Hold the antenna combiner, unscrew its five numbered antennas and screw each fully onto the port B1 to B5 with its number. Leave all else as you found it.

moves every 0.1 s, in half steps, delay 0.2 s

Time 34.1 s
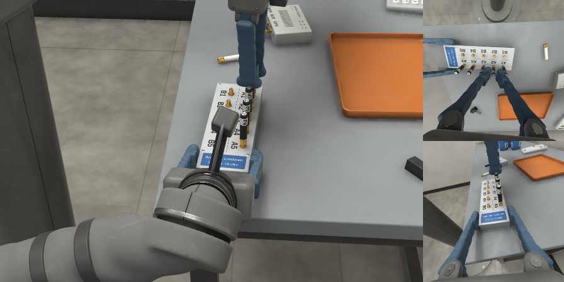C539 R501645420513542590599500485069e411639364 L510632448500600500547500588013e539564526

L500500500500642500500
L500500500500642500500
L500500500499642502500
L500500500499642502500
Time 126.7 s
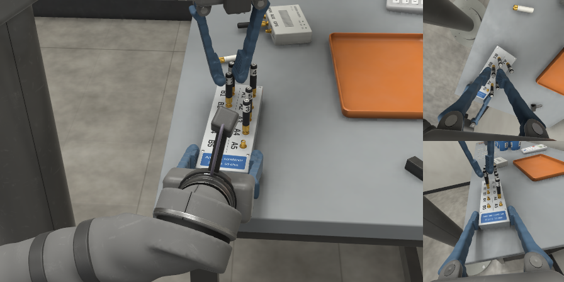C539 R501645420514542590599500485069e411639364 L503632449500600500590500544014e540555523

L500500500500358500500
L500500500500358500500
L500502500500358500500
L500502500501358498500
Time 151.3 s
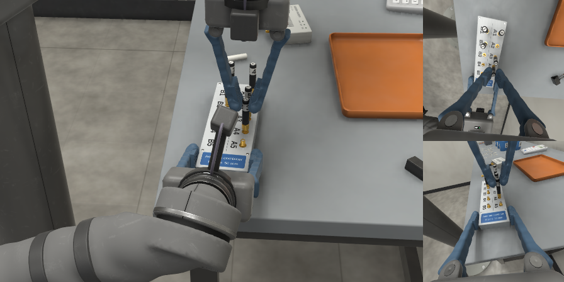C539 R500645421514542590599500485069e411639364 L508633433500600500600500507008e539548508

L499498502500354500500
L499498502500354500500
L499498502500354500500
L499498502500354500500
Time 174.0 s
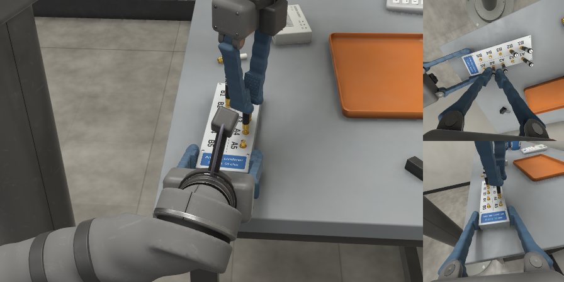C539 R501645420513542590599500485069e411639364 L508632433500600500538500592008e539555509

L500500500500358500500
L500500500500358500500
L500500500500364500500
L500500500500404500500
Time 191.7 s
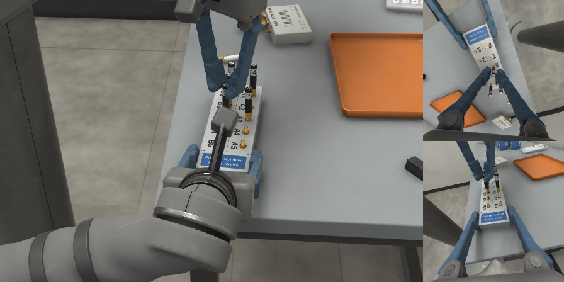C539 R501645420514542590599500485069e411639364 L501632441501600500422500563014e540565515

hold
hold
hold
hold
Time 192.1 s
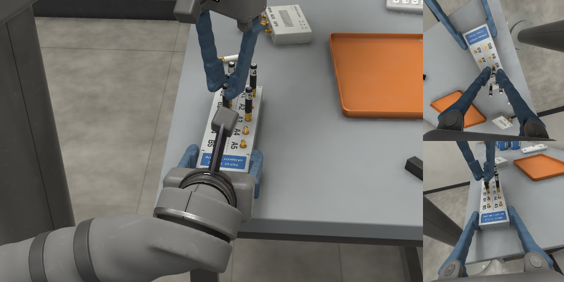C539 R501645420514542590599500485069e411639364 L501632441501600500423500563009e540565515

L500500500
L500500500500502500500
L500500500500538500500
L500500500500584500500
L500500500502622501500
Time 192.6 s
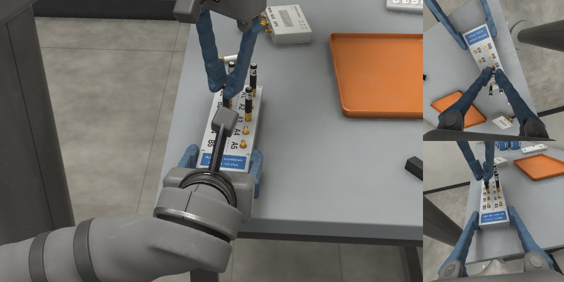C539 R501645420514542590599500485069e411639364 L501632441501600500426500567008e540564515

L500500500500636500500
L500500500500642500500
L500500500500642500500
L500500500500642500500
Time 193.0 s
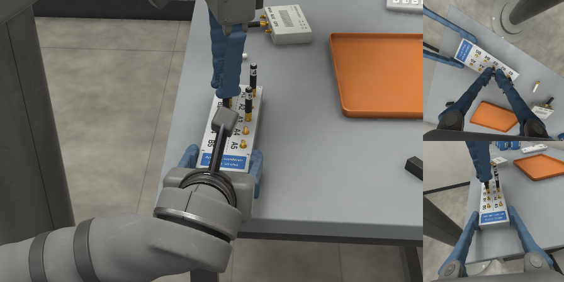C539 R501645420514542590599500485069e411639364 L501632441500600500504500600008e540558515

L500500500500642500500
L500500500500642500500
L500500500500642500500
L500500500500642500500
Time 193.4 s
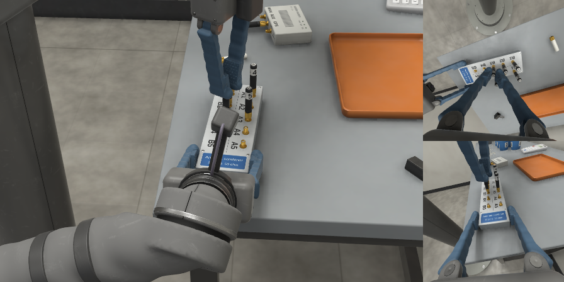C539 R501645420514542590599500485069e411639364 L501632442500600500571500570008e539550514

L500500500500642500500
L498500499500642500500e492458491
L498500499500642500500e492460491
L498500499500642500500e492462491
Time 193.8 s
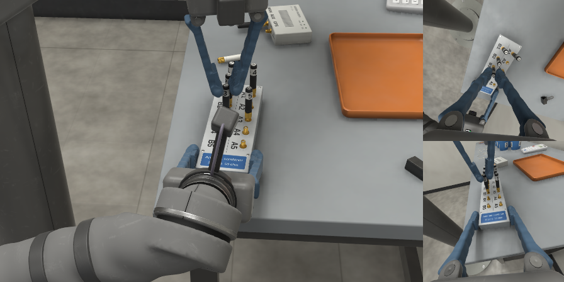C539 R501645420514542590599500485069e411639364 L501632442500600500600500492008e538544513

L498500499500642500500e492466491
L500500500500644500500
L500500500499642502500
L500500500499642502500
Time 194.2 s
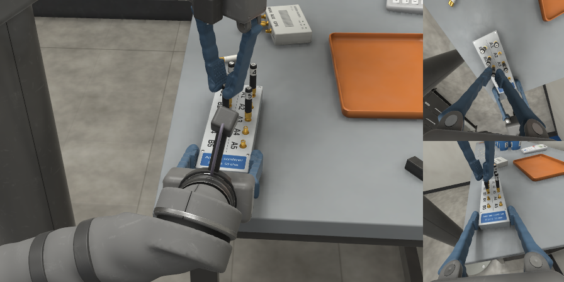C539 R501645420514542590599500485069e411639364 L501632442500600500559500419008e537537511

L498500499500642500500
L498500499500642500500
L498500499500642500500
L500500500500642500500
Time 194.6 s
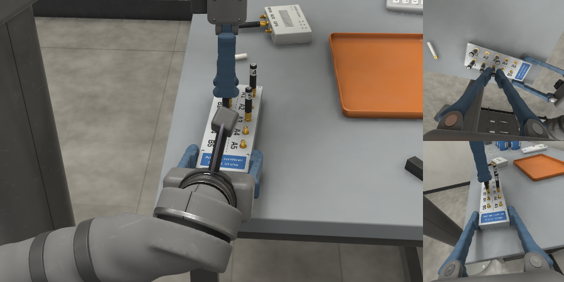C539 R501645420514542590599500485069e411639364 L501632441500600500467500405008e535533510

L500500500498640499500
L500500500498604499500
L500500500500558500500
hold
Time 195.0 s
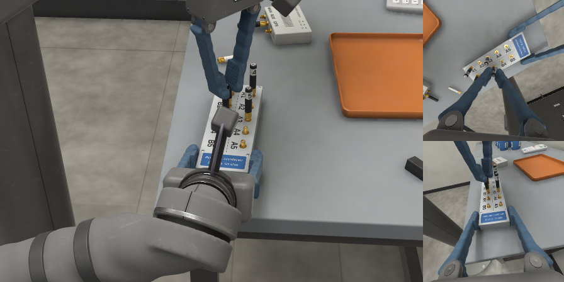C539 R501645420513542590599500485069e411639364 L501632441500600500412500452008e534529509

hold
hold
L500500500500500500510
L500500500500500500505
hold
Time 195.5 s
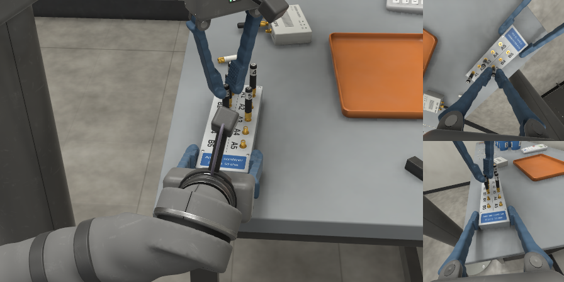C539 R501645420513542590599500485069e411639364 L501632441500600500410500456008e534529509

hold
hold
hold
L500500500500496500500
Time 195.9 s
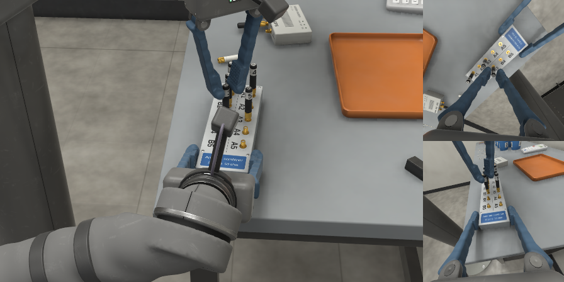C539 R501645420513542590599500485069e411639364 L501632441500600500410500456014e534529509

L500500500500462500500
L500500500500416500500
L499500502500378500500
L500500500500362500500
L500500500500358500500
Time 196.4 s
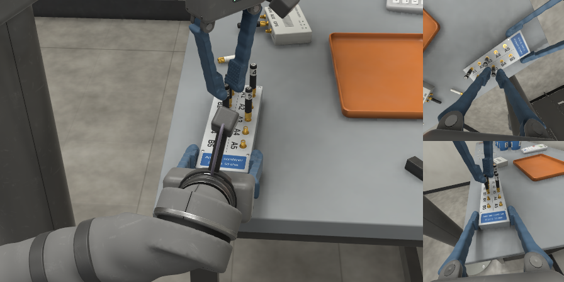C539 R501645420513542590599500485069e411639364 L501632442500600500434500425014e534531509

L500500500500358500500e508520506
L500500500500358500500
L500500500500358500500
L500502500500358500500
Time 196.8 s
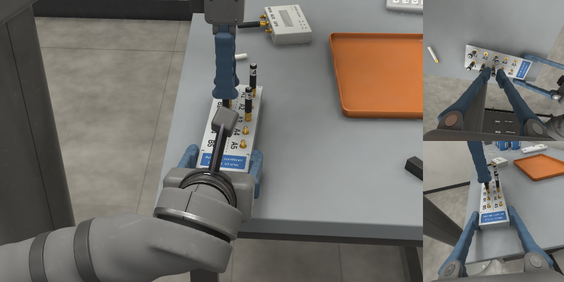C539 R501645420513542590599500485069e411639364 L501632441500600500513500401014e536535511

L500500500500358500500
L499500502500358500500
L500500500500358500500
L500500500500358500500
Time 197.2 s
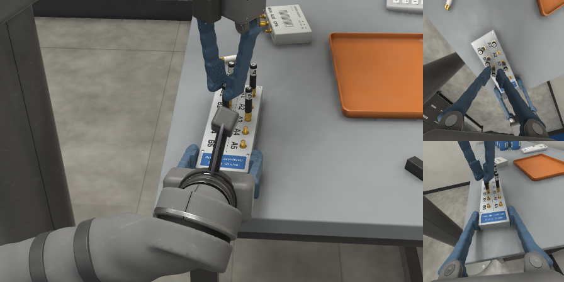C539 R501645420513542590599500485069e411639364 L501632442500600500584500445014e537540512

L500500500500358500500
L500500500501358498500
L500500500500358500500
L500500500500358500500
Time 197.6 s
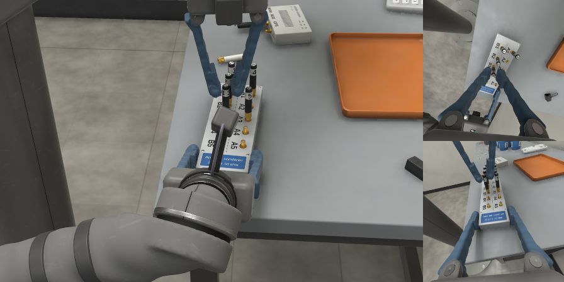C539 R501645420513542590599500485069e411639364 L501632442500600500596500527014e539546514

L500500500500358500500e504534505
L498502499500358500500e503534502
L500502500502358501500
L500500500502358501500
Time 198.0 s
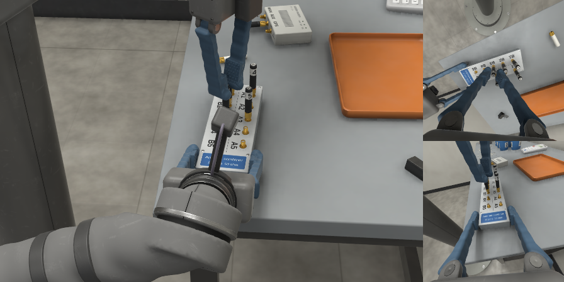C539 R501645420513542590599500485069e411639364 L501632441500600500532500595014e539553515

L500500500500358500500
L500500500501358498500
L499500502501360498500
L500500500502396501500
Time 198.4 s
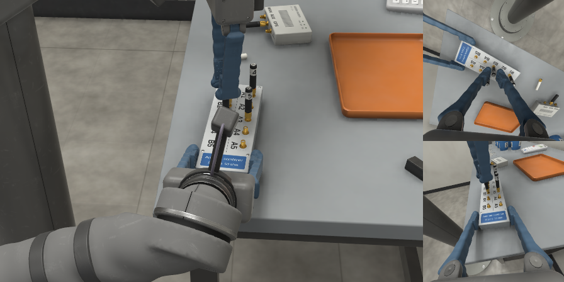C539 R501645420513542590599500485069e411639364 L501632441500600500459500591014e540560516

L500500500500442500500
hold
hold
hold
